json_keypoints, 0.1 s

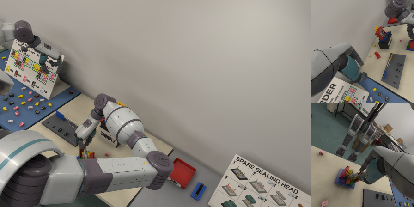R 470 -4 124, -2 9 -100, -97 22 4, 1, tips 21 41 153, 25 69 155, 9 55 81. L 618 355 319, 0 0 -100, -76 65 0, 16, tips 22 -32 153, 23 -84 155, 9 -54 93. Base. Camera -224 -643 1274, 69 30 -66, 53 -83 17
{"right": {"points": [472.4, -15.0, 243.2, 479.8, -6.6, 123.3, 459.6, -2.0, 124.2], "thumb": [21.4, 40.9, 153.2], "index": [24.8, 68.8, 155.2], "middle": [8.6, 55.2, 81.1]}, "left": {"points": [618.6, 355.5, 439.2, 604.3, 367.1, 319.2, 632.0, 343.6, 319.2], "thumb": [21.6, -32.3, 153.3], "index": [23.2, -83.6, 155.3], "middle": [8.6, -54.4, 92.6]}, "base": [0.0, 0.0, 0.000]}

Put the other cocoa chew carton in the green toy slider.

{"right": {"points": [472.3, -15.1, 228.2, 479.4, -6.5, 108.3, 459.9, -2.1, 109.1], "thumb": [22.4, 47.0, 151.8], "index": [25.8, 61.8, 153.0], "middle": [8.6, 55.3, 80.9]}, "left": {"points": [618.8, 355.7, 439.1, 604.5, 367.3, 319.2, 632.2, 343.9, 319.1], "thumb": [21.5, -32.2, 153.3], "index": [23.1, -83.6, 155.3], "middle": [8.5, -54.9, 92.4]}, "base": [-0.1, 0.1, 0.000]}
